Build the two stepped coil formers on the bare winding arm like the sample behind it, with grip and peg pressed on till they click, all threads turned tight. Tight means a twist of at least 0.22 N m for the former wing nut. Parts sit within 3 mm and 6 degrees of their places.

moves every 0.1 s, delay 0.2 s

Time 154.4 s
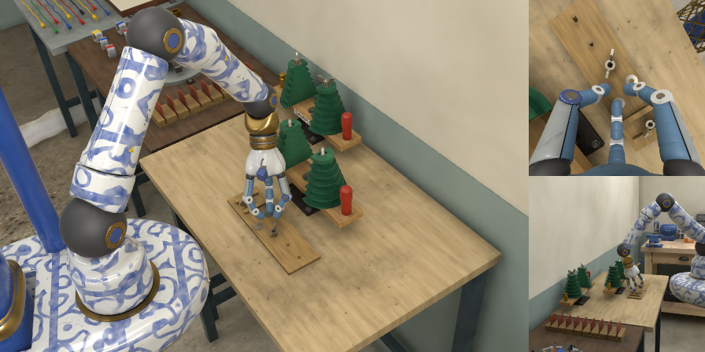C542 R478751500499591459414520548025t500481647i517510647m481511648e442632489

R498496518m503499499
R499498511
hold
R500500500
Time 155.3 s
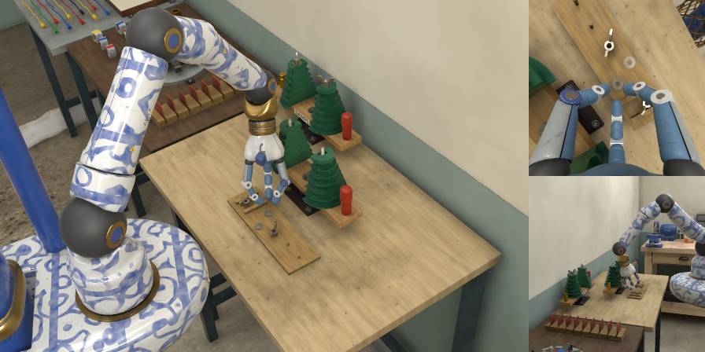C542 R478749508499591459414521548023t500481647i517510647m483510647e441634491

R500470498525500501500
R500473497522500501500
R501481497515500500500
R501491500508500500500
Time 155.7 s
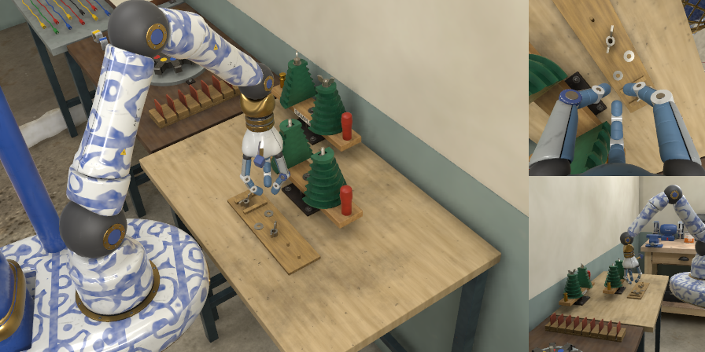C542 R478739508500599486414507551023t500481647i517510647m483510647e438621475

R500497500
hold
hold
hold
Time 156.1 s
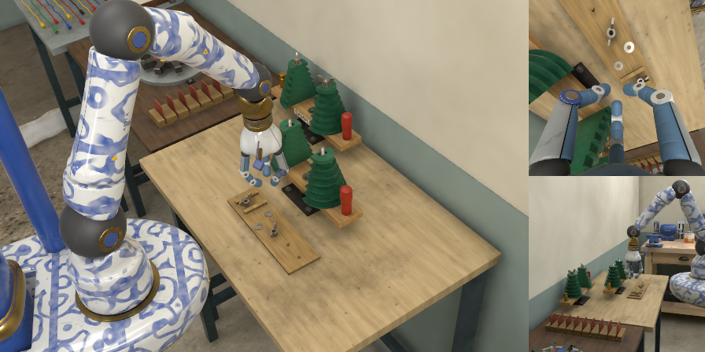C542 R478734508500600500415500552023t500481647i517510647m483510647e435616466

Rt500491503i508504503m493504503
Rt500471506i525515506m475514506
Rt500453503i543525503m457525503
Rt500447496i545526497m454527497
Rt500464494i533519494m468519494
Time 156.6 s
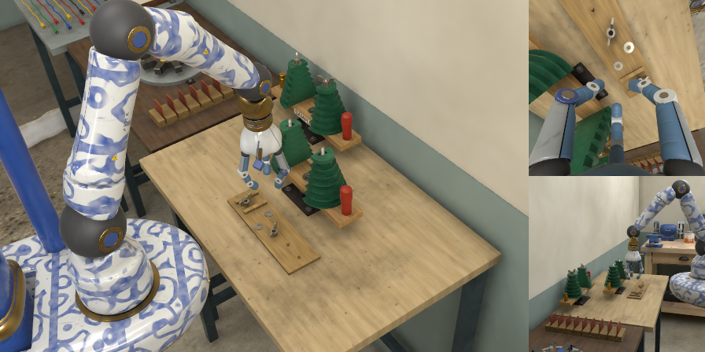C542 R478734508500600500415500552074t500454653i538522653m461522653e435616466

hold
hold
Ri502501499
Rm499501499
